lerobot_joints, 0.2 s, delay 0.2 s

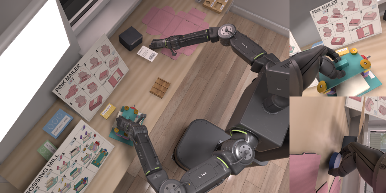R joints 79 34 -111 61 33 -20 18, 722 -275 19, 49 -47 -73, 68 73 -1, 31, tips 14 9 105, 11 68 105, 6 37 57, -8 34 51, -17 33 46. L joints 104 67 -121 105 63 -35 73, 563 291 119, 7 -34 -94, -98 -20 0, 34, tips 13 -16 105, 20 -62 105, 5 -63 106, -8 -34 55, -18 -33 50. Torso joints 680. Base. Camera 339 505 1178, 19 -34 -92, -84 -53 2
{"right_j1.pos": 78.7, "right_j2.pos": 34.4, "right_j3.pos": -111.3, "right_j4.pos": 61.0, "right_j5.pos": 32.5, "right_j6.pos": -20.0, "right_j7.pos": 17.5, "right_grip.pos": 38, "right_thumb_x.pos": 14.1, "right_thumb_y.pos": 8.9, "right_thumb_z.pos": 104.8, "right_index_x.pos": 11.0, "right_index_y.pos": 68.0, "right_index_z.pos": 104.6, "right_middle_x.pos": 5.6, "right_middle_y.pos": 37.0, "right_middle_z.pos": 57.0, "right_ring_x.pos": -8.2, "right_ring_y.pos": 33.6, "right_ring_z.pos": 51.4, "right_little_x.pos": -17.2, "right_little_y.pos": 32.9, "right_little_z.pos": 46.5, "left_j1.pos": 103.7, "left_j2.pos": 66.9, "left_j3.pos": -121.3, "left_j4.pos": 105.1, "left_j5.pos": 62.7, "left_j6.pos": -34.9, "left_j7.pos": 72.8, "left_grip.pos": 43, "left_thumb_x.pos": 12.6, "left_thumb_y.pos": -15.7, "left_thumb_z.pos": 104.5, "left_index_x.pos": 19.8, "left_index_y.pos": -62.2, "left_index_z.pos": 105.3, "left_middle_x.pos": 5.4, "left_middle_y.pos": -63.1, "left_middle_z.pos": 105.7, "left_ring_x.pos": -8.0, "left_ring_y.pos": -33.9, "left_ring_z.pos": 55.5, "left_little_x.pos": -18.3, "left_little_y.pos": -33.0, "left_little_z.pos": 49.6, "t1.pos": 680.1, "forward.pos": 0.0, "left.pos": 0.0, "turn_left.pos": 0.0}

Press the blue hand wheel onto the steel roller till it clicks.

{"right_j1.pos": 79.9, "right_j2.pos": 34.9, "right_j3.pos": -111.8, "right_j4.pos": 62.1, "right_j5.pos": 33.7, "right_j6.pos": -20.6, "right_j7.pos": 16.9, "right_grip.pos": 20, "right_thumb_x.pos": 16.0, "right_thumb_y.pos": 50.1, "right_thumb_z.pos": 90.8, "right_index_x.pos": 18.2, "right_index_y.pos": 25.6, "right_index_z.pos": 88.2, "right_middle_x.pos": 5.7, "right_middle_y.pos": 37.0, "right_middle_z.pos": 53.6, "right_ring_x.pos": -8.2, "right_ring_y.pos": 33.6, "right_ring_z.pos": 48.7, "right_little_x.pos": -17.2, "right_little_y.pos": 32.9, "right_little_z.pos": 44.7, "left_j1.pos": 103.7, "left_j2.pos": 66.9, "left_j3.pos": -121.3, "left_j4.pos": 105.1, "left_j5.pos": 62.7, "left_j6.pos": -34.9, "left_j7.pos": 72.8, "left_grip.pos": 42, "left_thumb_x.pos": 12.7, "left_thumb_y.pos": -15.2, "left_thumb_z.pos": 104.6, "left_index_x.pos": 19.8, "left_index_y.pos": -62.8, "left_index_z.pos": 105.3, "left_middle_x.pos": 5.1, "left_middle_y.pos": -63.2, "left_middle_z.pos": 105.7, "left_ring_x.pos": -8.0, "left_ring_y.pos": -34.0, "left_ring_z.pos": 55.6, "left_little_x.pos": -17.4, "left_little_y.pos": -32.4, "left_little_z.pos": 50.5, "t1.pos": 680.2, "forward.pos": 0.0, "left.pos": 0.0, "turn_left.pos": 0.0}
